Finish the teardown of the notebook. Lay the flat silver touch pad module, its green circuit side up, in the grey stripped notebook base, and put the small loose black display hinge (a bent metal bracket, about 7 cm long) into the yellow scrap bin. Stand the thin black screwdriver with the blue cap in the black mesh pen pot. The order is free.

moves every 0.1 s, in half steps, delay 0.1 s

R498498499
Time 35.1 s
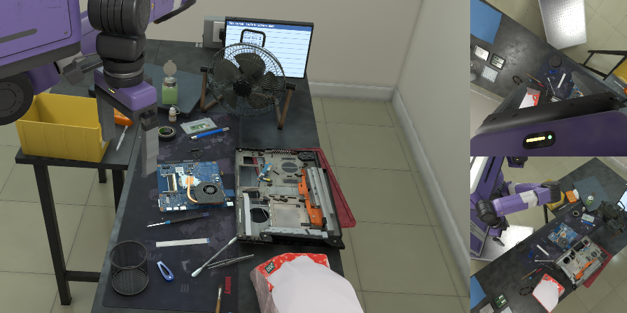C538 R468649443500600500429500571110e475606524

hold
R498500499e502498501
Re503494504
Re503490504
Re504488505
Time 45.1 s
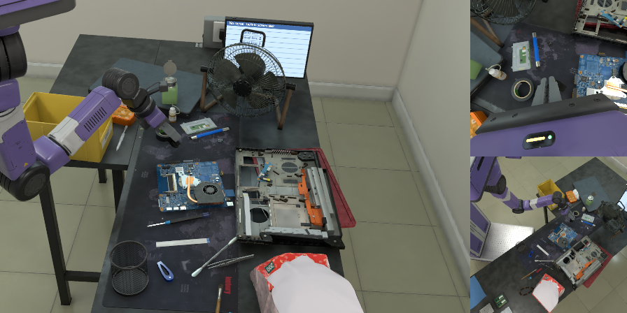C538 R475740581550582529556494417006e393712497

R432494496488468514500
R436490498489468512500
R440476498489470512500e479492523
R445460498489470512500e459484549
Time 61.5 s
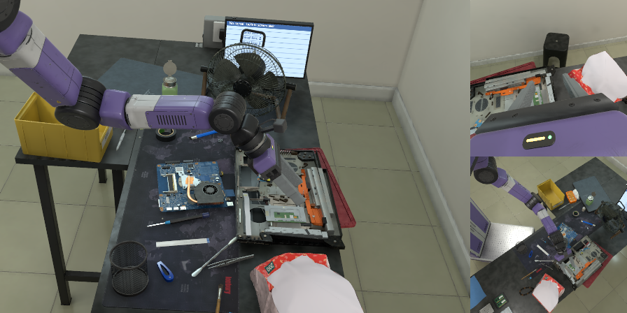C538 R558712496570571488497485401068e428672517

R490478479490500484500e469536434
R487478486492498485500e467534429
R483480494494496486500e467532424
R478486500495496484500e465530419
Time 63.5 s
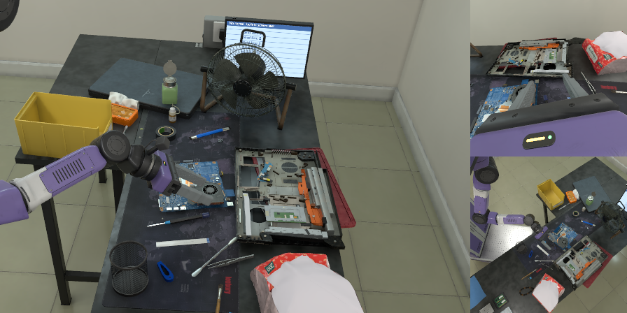C538 R501725504581556518527491404068e392676430

R438522490505494512500e490472454
R443518489503496511500e491474461
R449514489503496508500e494476468
R459512492503498508500e495480475
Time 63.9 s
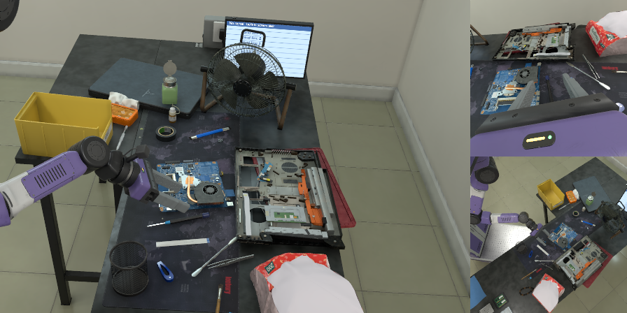C538 R487730503575562522531497405068e389670420

R470508493503498506500e496486482
R480504494e498490486
R488502496501500503500e501496494
hold
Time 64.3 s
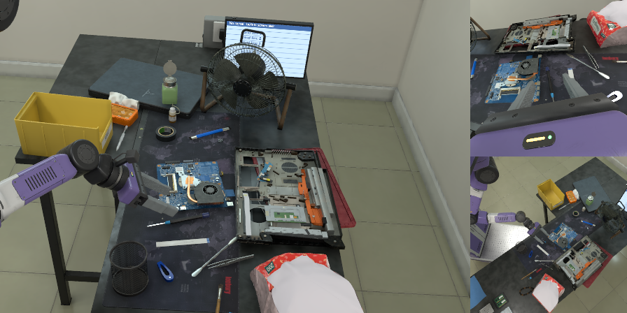C538 R481731502573564525532500405068e387667415

hold
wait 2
R500500500
hold
hold
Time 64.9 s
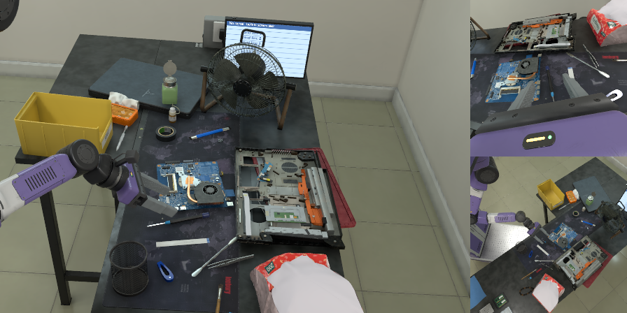C538 R480732502573564525532500405068e387666415

R500500500500500500497
R502506501
R505512503500500500497
R507518504
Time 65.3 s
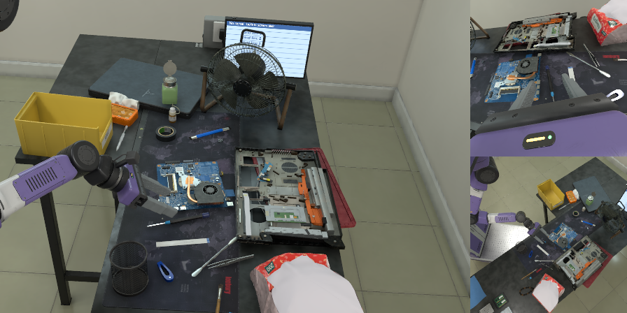C538 R481733502572564525532500405062e388667415

R509522505500498500497
R509524505
R508524506500500500497
R508524506
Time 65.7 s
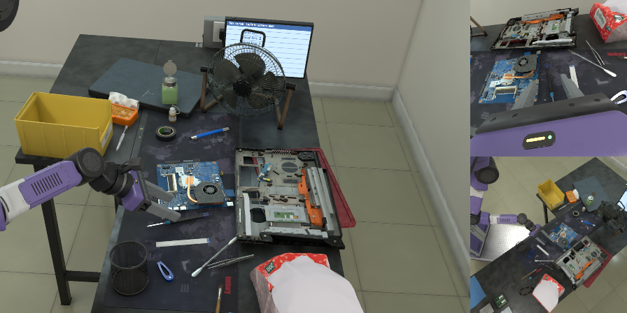C538 R483738503572564525533500405056e389669418

R507526504500500500497
R505528503
R504528502500500500497
R500526500
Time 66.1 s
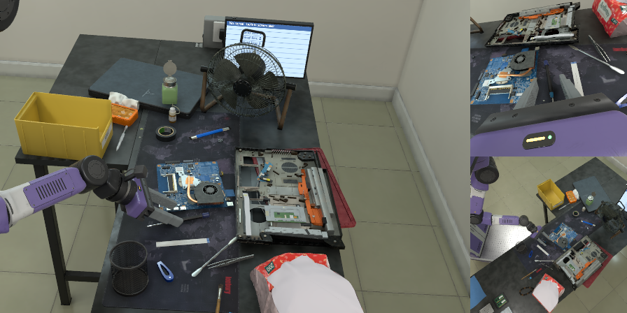C538 R485745504572564525532500405050e389671421

R498522499500500500497
R500512500
R500502500500500500497
hold
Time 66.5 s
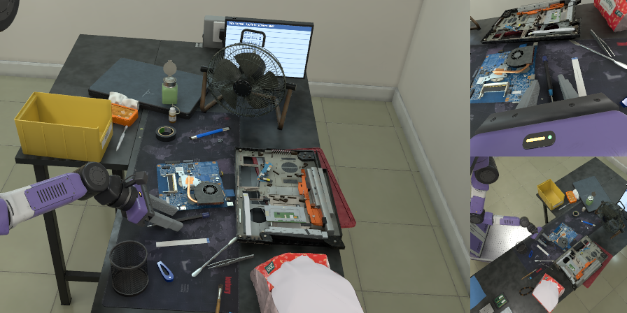C538 R485749504573564525532500405044e389672423

R498498499500500500497
hold
R500498500500500500497
hold
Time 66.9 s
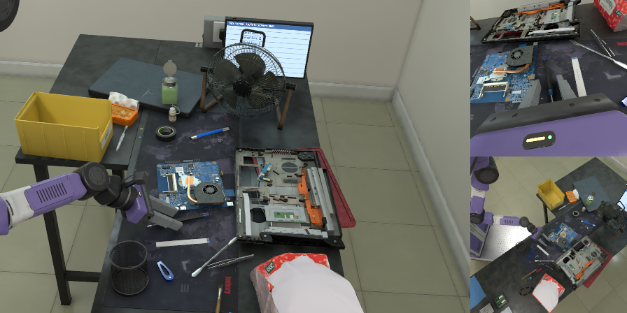C538 R484749504573564525532500405038e388672423

R500498500500500500497
hold
R500498500500500500497
hold
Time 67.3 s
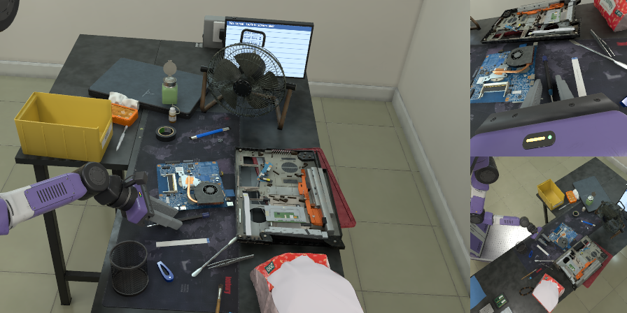C538 R484749504573564525532500405032e388672423

R500498500500500500497
hold
R500498500500500500471
hold
